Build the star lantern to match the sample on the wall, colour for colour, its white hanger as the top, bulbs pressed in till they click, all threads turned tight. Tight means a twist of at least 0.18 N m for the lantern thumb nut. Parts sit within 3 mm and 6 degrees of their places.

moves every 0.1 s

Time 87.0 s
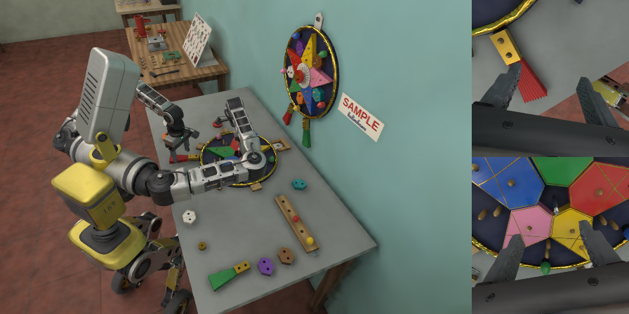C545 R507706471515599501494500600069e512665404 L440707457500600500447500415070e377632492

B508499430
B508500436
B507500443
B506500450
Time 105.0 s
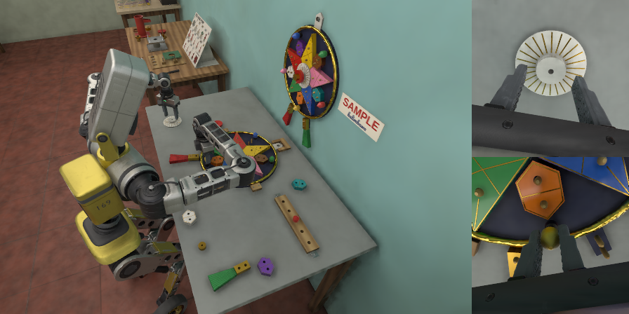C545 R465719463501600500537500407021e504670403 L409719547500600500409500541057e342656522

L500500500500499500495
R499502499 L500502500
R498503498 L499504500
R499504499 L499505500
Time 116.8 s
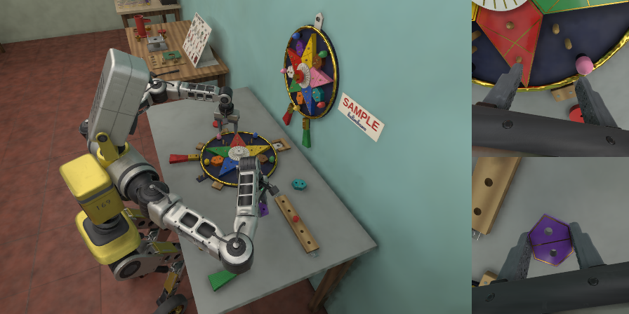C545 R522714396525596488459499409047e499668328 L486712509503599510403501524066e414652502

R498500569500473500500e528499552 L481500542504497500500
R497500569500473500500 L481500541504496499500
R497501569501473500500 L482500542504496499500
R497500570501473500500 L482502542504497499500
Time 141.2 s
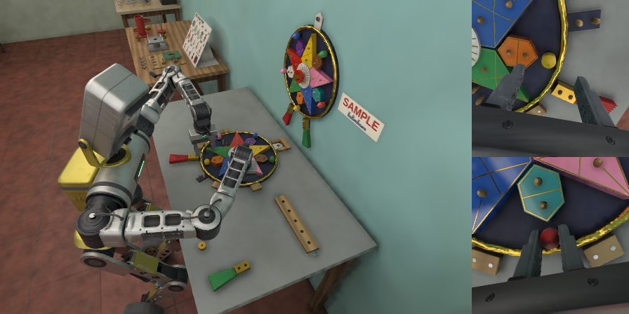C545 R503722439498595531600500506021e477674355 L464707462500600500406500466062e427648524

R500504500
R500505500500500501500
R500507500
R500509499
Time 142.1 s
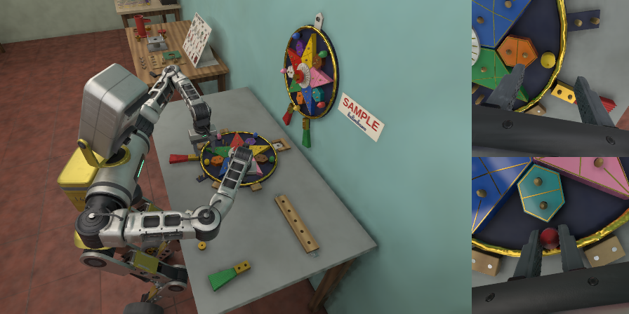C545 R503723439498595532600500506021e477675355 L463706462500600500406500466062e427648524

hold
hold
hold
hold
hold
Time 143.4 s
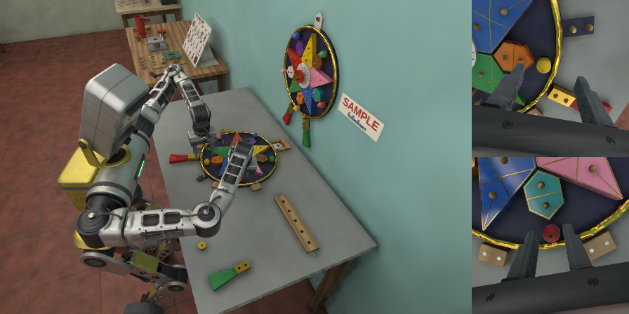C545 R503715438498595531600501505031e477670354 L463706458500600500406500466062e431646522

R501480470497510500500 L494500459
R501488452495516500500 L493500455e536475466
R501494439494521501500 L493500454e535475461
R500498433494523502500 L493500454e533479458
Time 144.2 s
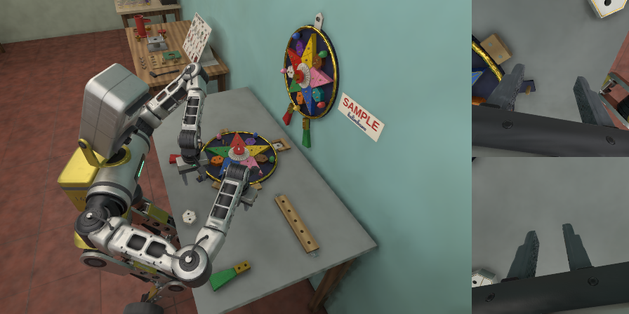C545 R503708389508599514586500449031e472665316 L457707419500600501406500466062e459629487

R499509432494524505500 L493515455e519498446
R498515432494523505500 L493518455
R497519432495523505500 L493519458
R498520435495522505500 L494519464
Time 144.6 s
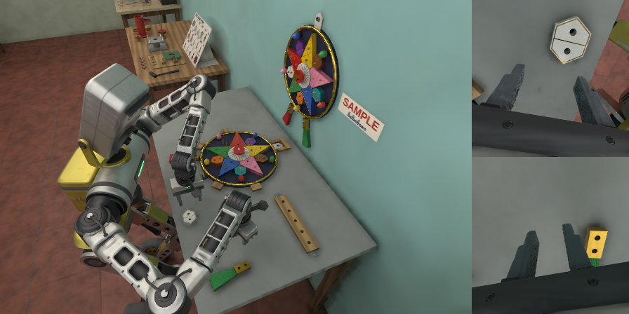C545 R503714359504600504563500422031e460667298 L454715400500600501406500466062e467630464

R498517447496519504500 L496516475
R498512463498513503500 L499511487
R499507480499507502500 L500506495
R500503492
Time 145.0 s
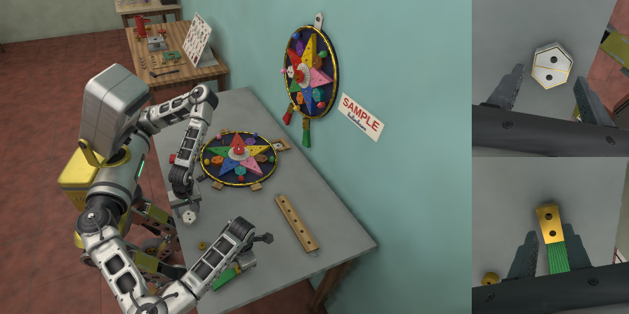C545 R502720342500600500546500411031e453669290 L453720392500600500406500466062e469633455

hold
R500500500499500500500
hold
hold
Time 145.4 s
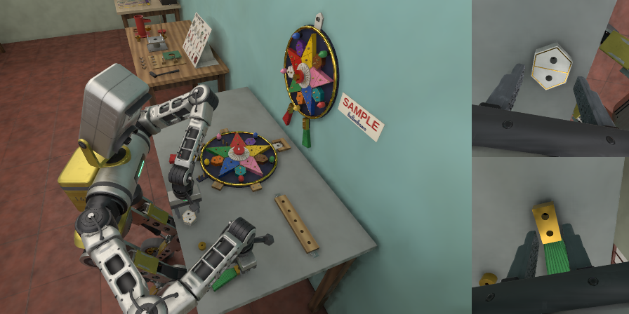C545 R502720342499600499545500411031e453669290 L453720392500600500406500466062e469633455

L500505500
L500510500500499500500
L500512500
L500512500e501503494
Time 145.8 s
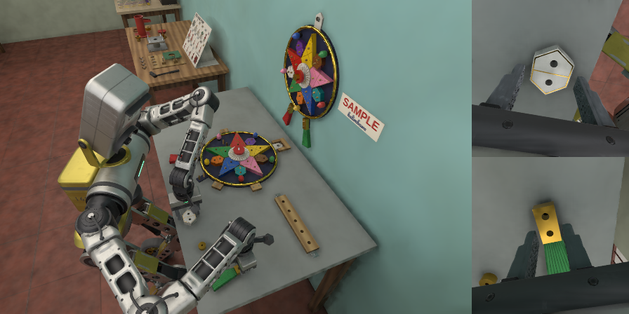C545 R502720342499600499545500411031e453669290 L453723392500600500406500465062e470635454

L500511500
L500508500
L500505500
hold
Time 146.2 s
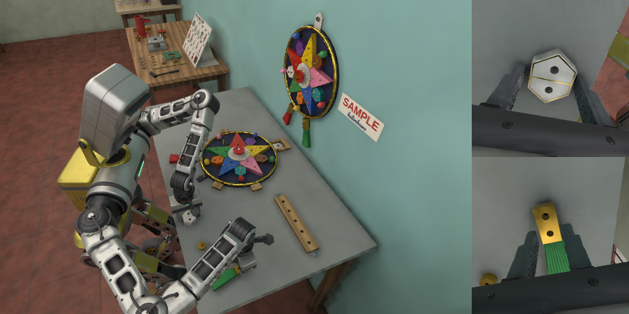C545 R502720342499600499545500411031e453669290 L453727392500600500406500465062e470636452

hold
hold
L500499500500500500478
hold
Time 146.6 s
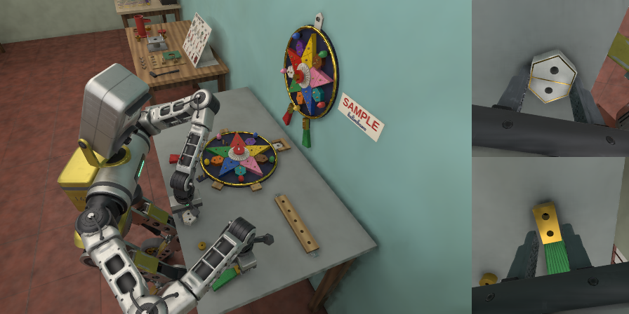C545 R502720342499600499545500411031e453669290 L453727392500600500406500465047e470636452

L500500500
hold
L500492500
L500476500500500500490
L501468505
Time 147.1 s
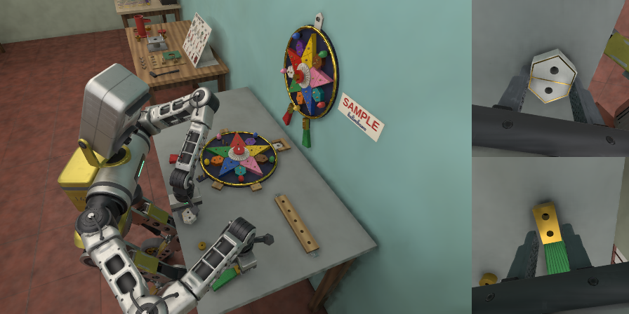C545 R502720342499600499545500411031e453669290 L453722392500600500406500465047e470634454

L504471513501499500500
L509478528501497500500e492488535
L513485546500496500500e488492553
L516492558500495500500e484499565
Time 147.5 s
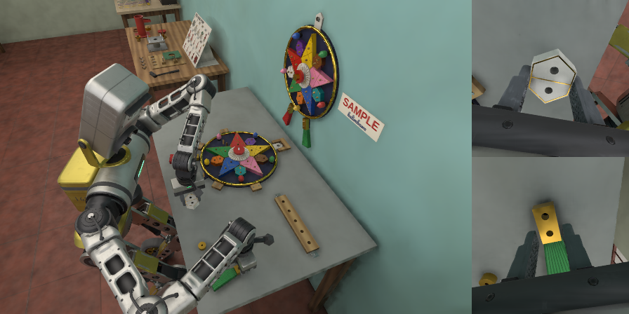C545 R502720342499600499545500411031e453669290 L456712404500600500408500462047e466629470

L518497563500494501500e479506568
L519499565501494500500e473511568
L518501565501494500500e466515564
R500500500 L519501565501494500500e461519559
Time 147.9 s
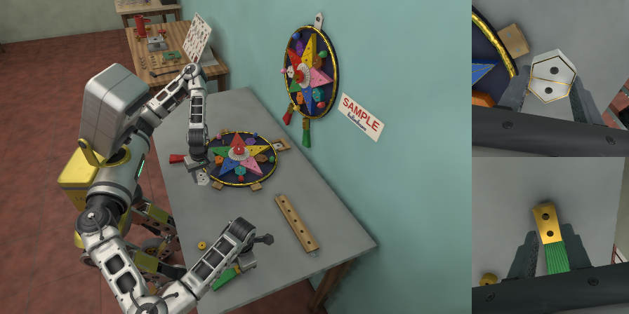C545 R502720342499600499545500411031e453669290 L464711432500600499411500454047e454634500

L519500566501494500500e457522553
L519500566501494500500e455524546
L519500565501494500500
L520501565501494500500e460533530
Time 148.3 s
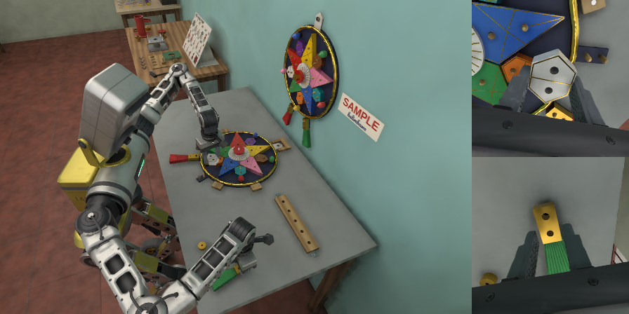C545 R502720342499600499545500411031e453669290 L472711460500600499416499446047e434645521

L520501566501494500500
L519505566502494500500
L519511563502494499500
L516514553501495500500
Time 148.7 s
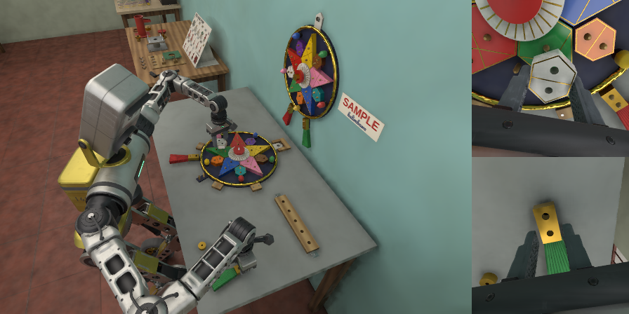C545 R502720342499600499545500411031e453669290 L480714488500600499421500439047e420657528

L511511538501497500500
L506507522
L503503509
hold
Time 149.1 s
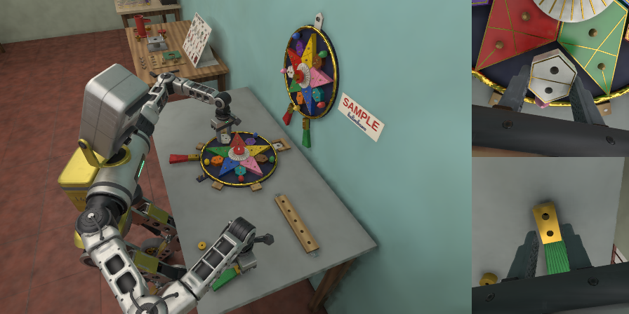C545 R502720342499600499545500411031e453669290 L483717498500600500423500437047e417659529

hold
hold
R500501501500500500507 L501501500500499500500
R500502502501501500500 L501502500
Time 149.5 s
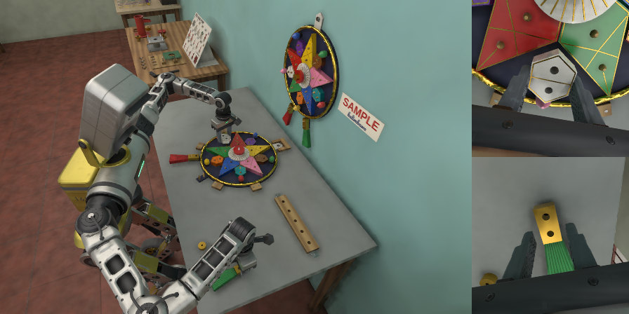C545 R502720342499600499545500411038e453669290 L483717498500600500423500436047e418659529

R500504502 L501503501500499500500
R499504500 L501505501
R499505500500500499500 L500506500
R500505500 L500505500
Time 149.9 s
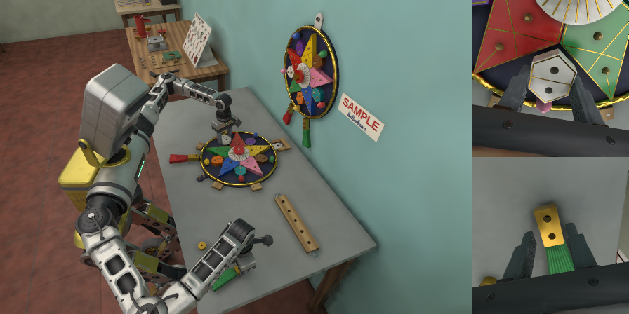C545 R502722342500600500545500410038e453670290 L483719499500600500424500436047e418660529

R500505500 L500505500
R500504500 L500506500
R500505500 L500506500
R500505500 L500506500
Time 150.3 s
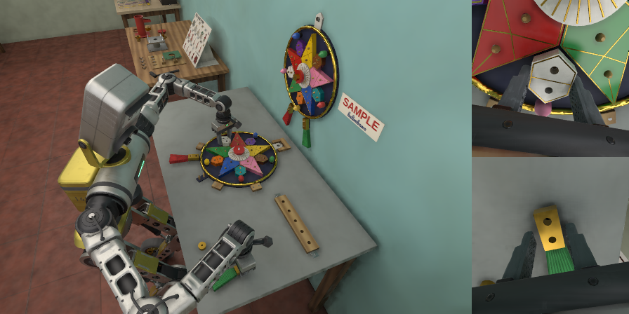C545 R502724342500600500544500410038e453670290 L483722499500600500424500436047e418660529

R500505499 L500505500
R500505500 L500505500
L500505500
R500501500 L500506500
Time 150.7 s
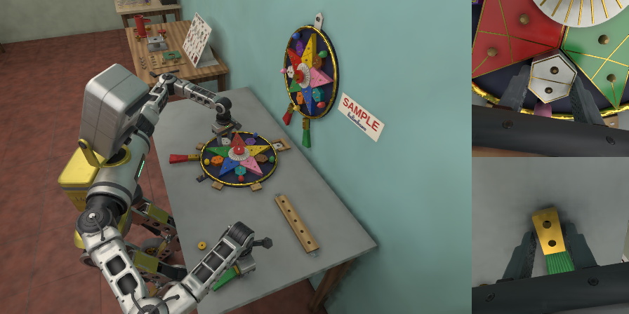C545 R502726342500600500544500410038e452671290 L483724499500600500424500436047e418660529

L500506500
R500500500 L500505500
L500504500
hold
hold
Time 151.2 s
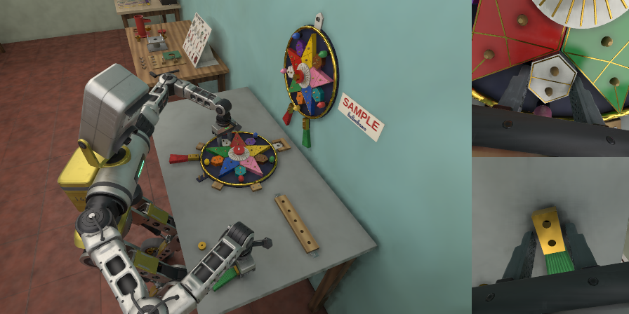C545 R502726342500600500544500410038e452671290 L483726499500600500423500436047e419661529

L500500500
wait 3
R501500500500500500485 L500500500500500500510
hold
R500500500
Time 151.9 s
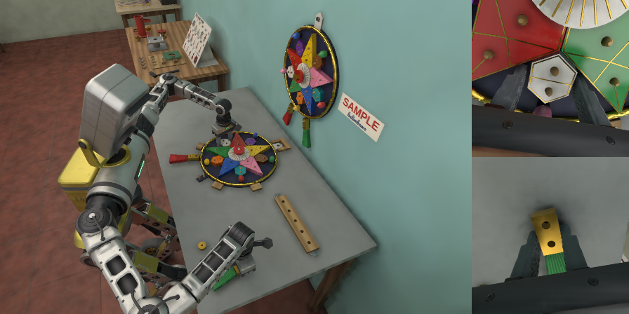C545 R502726342500600500544500410026e453671290 L483726499500600500424500436057e419661529

hold
R500494500 L500494500
R500480500 L500478500
R498470503 L500465500500498500500
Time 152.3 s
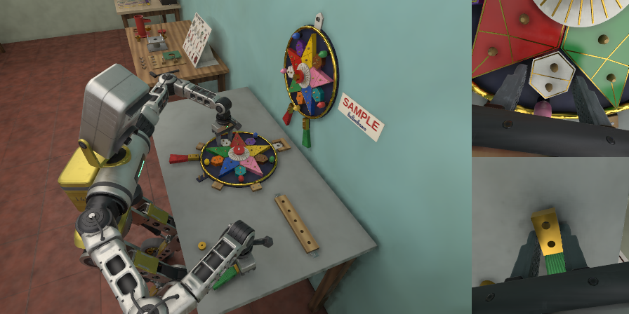C545 R502722342500600500544500410025e453670290 L483722499500600500424500436057e418660529

R495473511 L500466500500494500500
R490481524500499501500 L500473500500488500500
R483489540500497501500 L500479499500479501500
R478495553500496500500 L500485499500473501500
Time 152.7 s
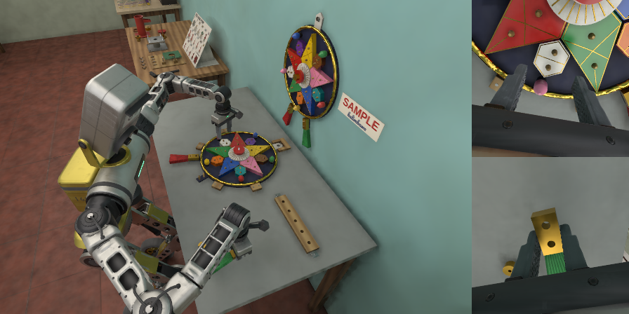C545 R498713353500600500546500411025e457667294 L483709498500600500437500422057e418658529

R475499559500496500500 L500491499500470500500
R474500561500496500500 L499495499500469500500
R474500561500496500500e528497542 L499498498500468500500
R474500561500496500500e525495546 L499500498500468500500
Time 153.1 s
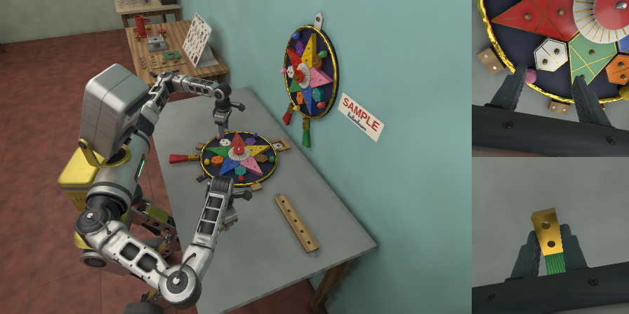C545 R487713379500600500552500414025e468666309 L483706498500600500479500402057e418658529

R473500561500496500500 L499501498500469500500
R474500561500496500500 L499500499500469500500
R474500561501496500500 L500500499500468500500
R474500561501496500500 L500500499500468500500
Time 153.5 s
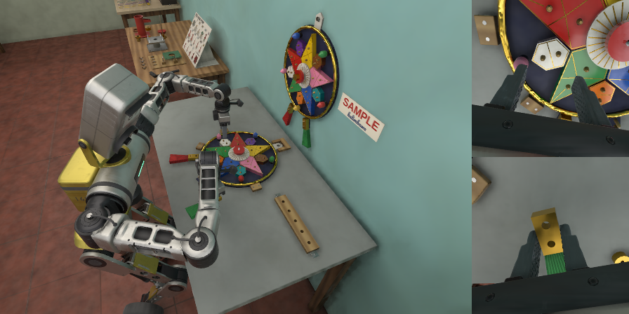C545 R475713405500600499557499418025e477665334 L482706497500600500526500403057e418658529

R474501561501496500500 L499500498500468500500
R474503560501496500500 L499500498500470500500
R475508558501496500500 L499500499500474500500
R479511551500496500500 L500500499500480500500
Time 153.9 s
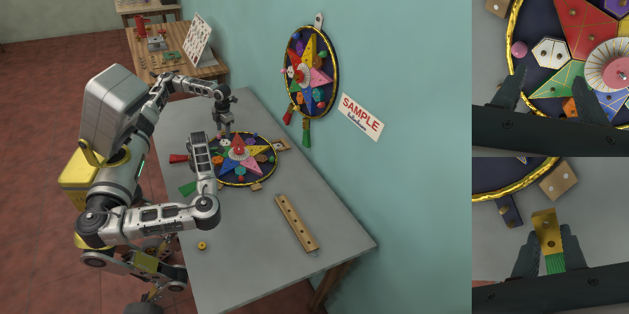C545 R463714431500600500561500421025e476665361 L482706496500600500565500424057e418658529

R485511536500497500500 L500500500500489500500
R491508521 L500500500500496500500
R497504509
hold
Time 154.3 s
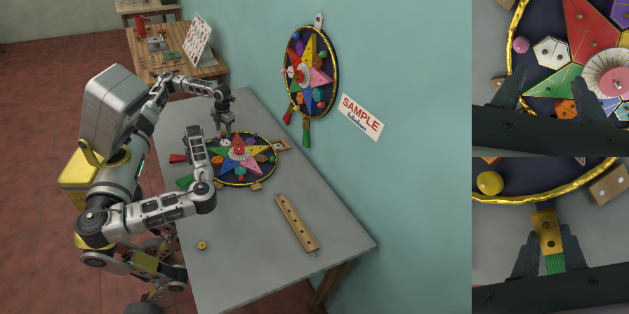C545 R459718442500600499563499423025e473666372 L482706496500600500573500431057e418659529

hold
hold
R500501500501500501500
R501502500
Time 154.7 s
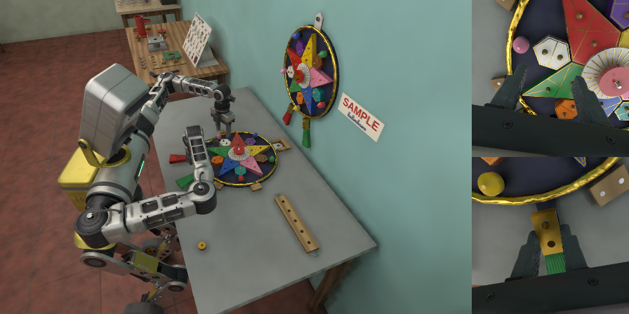C545 R459718442500600500563500423025e473666371 L482706496500600500573500431057e418659529

R501503500
R500505500
R500505500
R500505500
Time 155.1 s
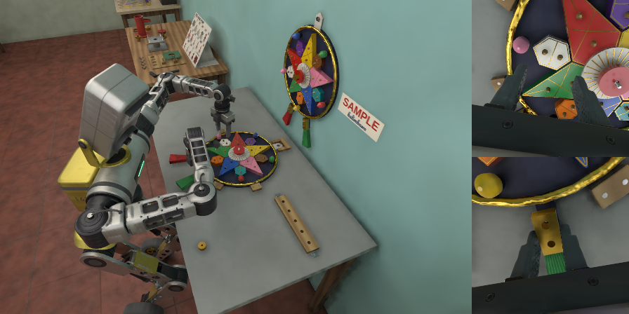C545 R459720442499600501563501423025e473667371 L482706496500600500573500431057e418659529

R500505500
R500505500
R501505500
R501505500
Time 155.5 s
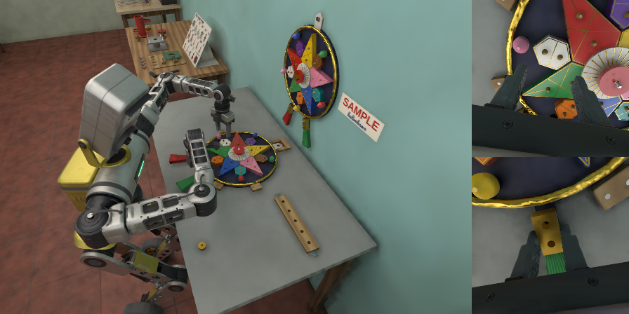C545 R459722442499600500563501423025e473668371 L482706496500600500573500431057e418659529

R501505501
R501505501
R501505501
R501505501
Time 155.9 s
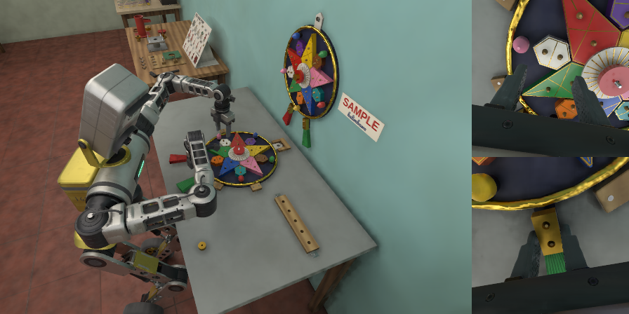C545 R459724442499600500563501423025e473669371 L482706496500600500573500431057e418659529

R501505500
R501505500
R501504500
hold
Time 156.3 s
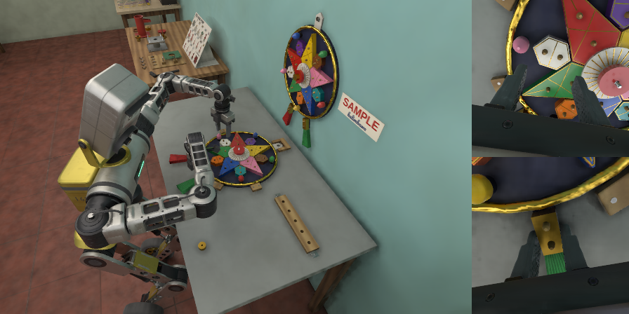C545 R459726442499600500563501423025e473670371 L482706496500600500573500431057e418659529

hold
R501501501500501500540 L500500500500500500483
R501501501500501500540
R500500500500500500540
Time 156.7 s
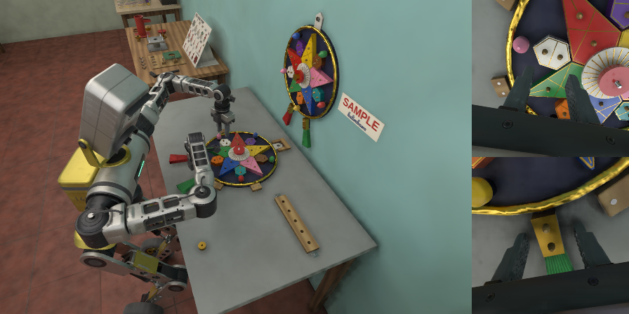C545 R459726442499600500563501422066e473670371 L482706496500600500573500431040e418659529

hold
hold
hold
R500493500
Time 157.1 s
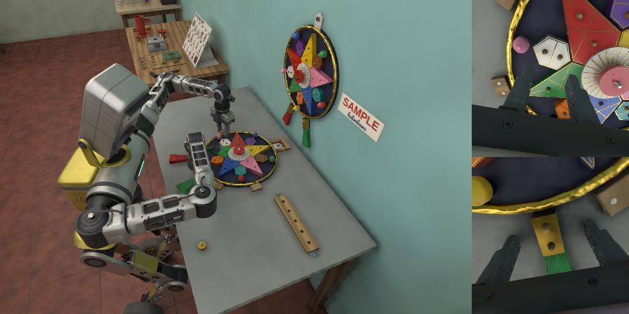C545 R459726442499600500563501422080e473670371 L482706496500600500573500431040e418659529

R500476500
R501465497499500499500
R505466489
R511472477 L500500496
